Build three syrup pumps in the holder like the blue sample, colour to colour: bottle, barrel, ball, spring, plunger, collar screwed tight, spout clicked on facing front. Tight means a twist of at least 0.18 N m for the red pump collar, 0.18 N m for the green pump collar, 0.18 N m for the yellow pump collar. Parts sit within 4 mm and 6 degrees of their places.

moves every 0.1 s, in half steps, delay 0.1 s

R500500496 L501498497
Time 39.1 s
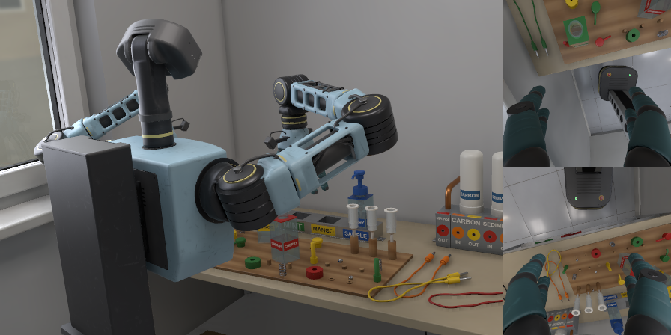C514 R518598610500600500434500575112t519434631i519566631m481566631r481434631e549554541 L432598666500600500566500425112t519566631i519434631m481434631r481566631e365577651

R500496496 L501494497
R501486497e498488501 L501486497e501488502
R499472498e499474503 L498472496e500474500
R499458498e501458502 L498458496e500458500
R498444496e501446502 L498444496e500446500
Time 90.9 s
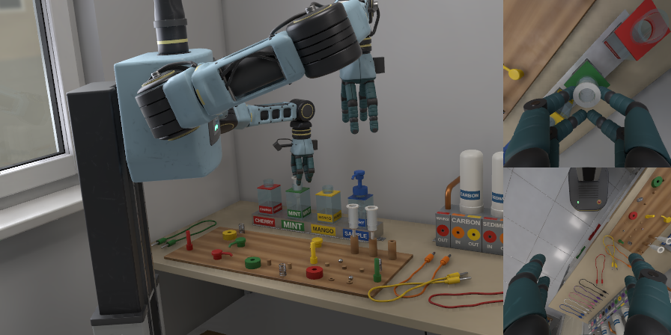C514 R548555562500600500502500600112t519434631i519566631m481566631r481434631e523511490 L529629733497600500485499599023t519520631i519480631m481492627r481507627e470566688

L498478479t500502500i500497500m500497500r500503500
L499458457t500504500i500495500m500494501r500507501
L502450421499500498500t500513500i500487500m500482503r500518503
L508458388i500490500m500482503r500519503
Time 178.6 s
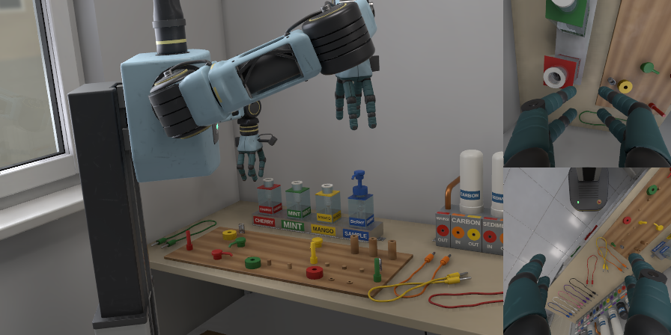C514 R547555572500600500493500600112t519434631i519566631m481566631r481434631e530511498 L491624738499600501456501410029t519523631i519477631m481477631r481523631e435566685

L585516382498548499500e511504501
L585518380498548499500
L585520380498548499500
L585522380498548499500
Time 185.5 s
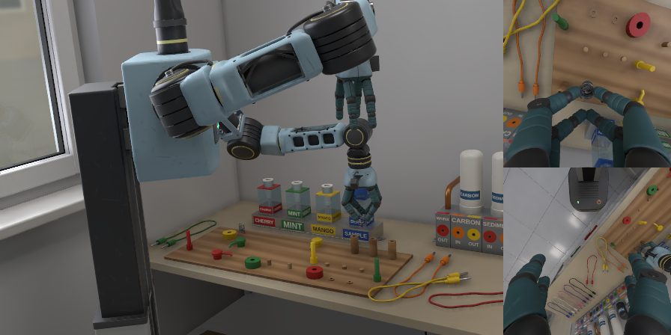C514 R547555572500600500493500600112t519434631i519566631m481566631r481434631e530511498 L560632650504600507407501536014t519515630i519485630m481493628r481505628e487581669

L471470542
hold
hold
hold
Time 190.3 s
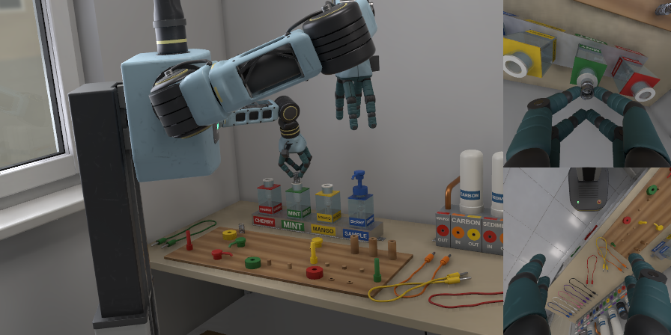C514 R547555572500600500493500600112t519434631i519566631m481566631r481434631e530511498 L525623735511595529407500536014t519515630i519485630m481493628r481505628e448565689

L496502495490500503500
L500504500481500508500
L502508506472500511500
L503510510466500512500
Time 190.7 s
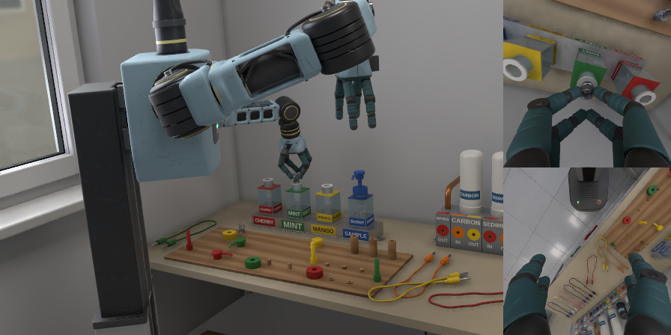C514 R547555572500600500493500600112t519434631i519566631m481566631r481434631e530511498 L525624735509597524407500536014t519515630i519485630m481493628r481505628e450565689

L504514513462500514500
L504514511466500512500
L502510506476500510500
hold
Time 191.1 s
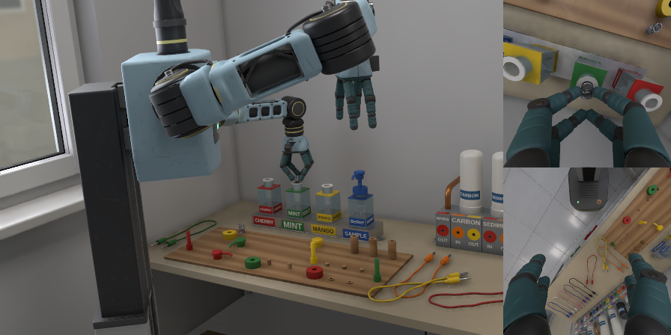C514 R547555572500600500493500600112t519434631i519566631m481566631r481434631e530511498 L526627737502600504407500536014t519515630i519485630m481493628r481505628e461563690

hold
hold
hold
hold
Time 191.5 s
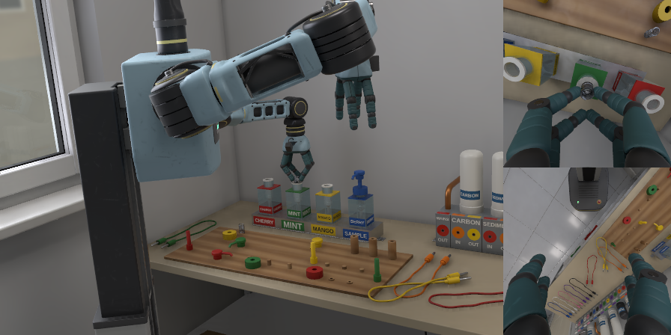C514 R547555572500600500493500600112t519434631i519566631m481566631r481434631e530511498 L526627737500600501407500536014t519515630i519485630m481493628r481505628e465563690

Lt500496499i500506498m500503499r500497499
Lt500501500i500501500m500501500r500501500
Lt500502500i500498500m500498500r500502500
Lt500504500i500496500m500496500r500504500
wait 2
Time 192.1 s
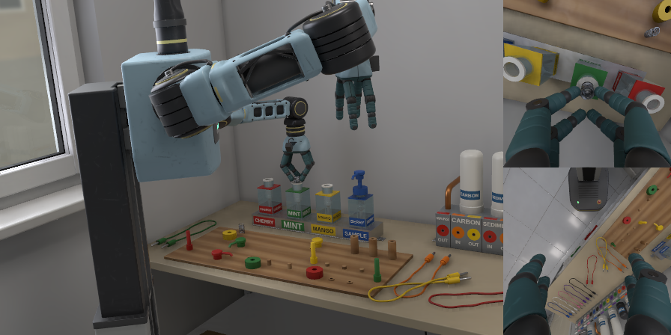C514 R547555572500600500493500600112t519434631i519566631m481566631r481434631e530511498 L526627737500600501407500536019t519518631i519482631m481490629r481508629e465563690

Lt500500501i500499500m500494501r500508501
Lm500493502r500509502
L488486489t500503500i500496500m500490502r500512502
L471466473500502500500t500504500m500492502
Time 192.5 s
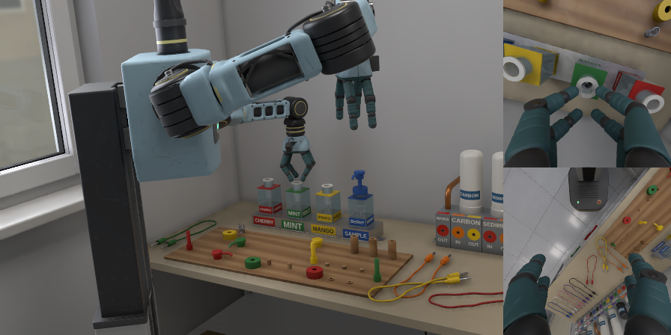C514 R547555572500600500493500600112t519434631i519566631m481566631r481434631e530511498 L526627737500600501407500536022t519519631i519481631m481485630r481515630e465563690

L441462457500506500500m500494501r500506501
L408478446498510499500
L384508450498512501500m500498500
L373540461498510501500r500501500
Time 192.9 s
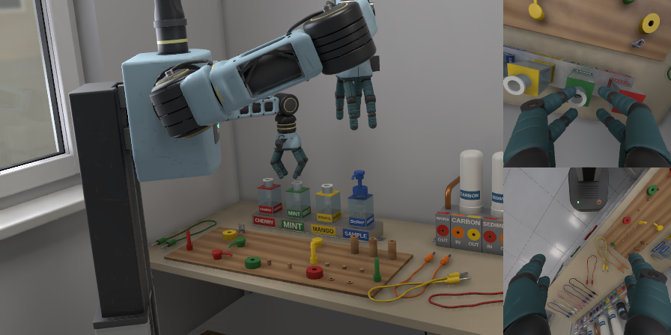C514 R547555572500600500493500600112t519434631i519566631m481566631r481434631e530511498 L517623731501600501408500539029t519523631i519477631m481478631r481522631e453561691

L372564476498510501500
L375582488501510502500r500501500
L381594494501510502500
L389600498501510502500
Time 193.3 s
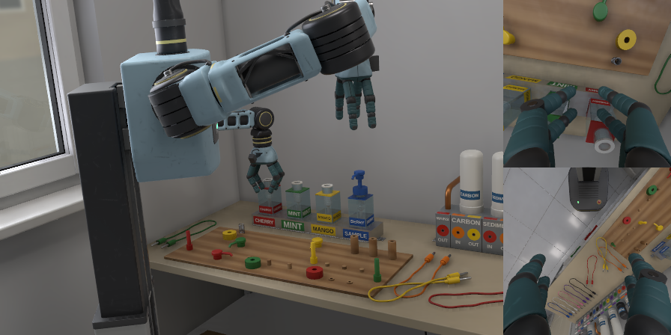C514 R547555572500600500493500600112t519434631i519566631m481566631r481434631e530511498 L497634727501600500411501545030t519523631i519477631m481477631r481523631e436566685

L402594501500510500500
L419580502500508500500
L444556500
L468532499
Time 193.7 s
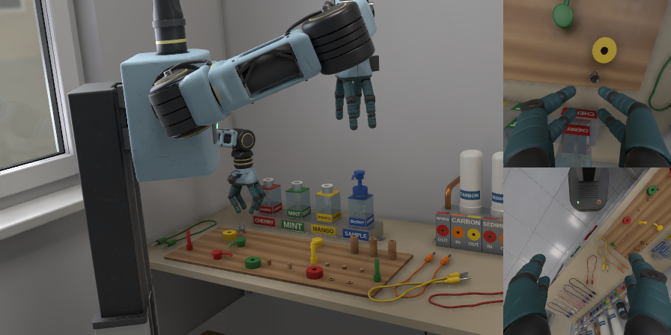C514 R547555572500600500493500600112t519434631i519566631m481566631r481434631e530511498 L482649728500600500413501549030t519523631i519477631m481477631r481523631e428570679

L485512498501502502500
hold
hold
hold
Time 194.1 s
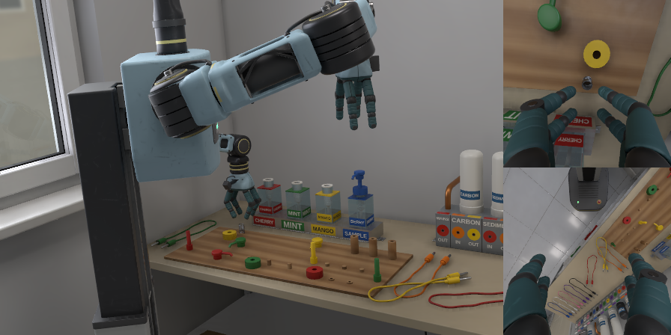C514 R547555572500600500493500600112t519434631i519566631m481566631r481434631e530511498 L480651728500600500414500550030t519523631i519477631m481477631r481523631e427571678

L500522500
L501542502
L501552502
L500544500502500499500
L499528498
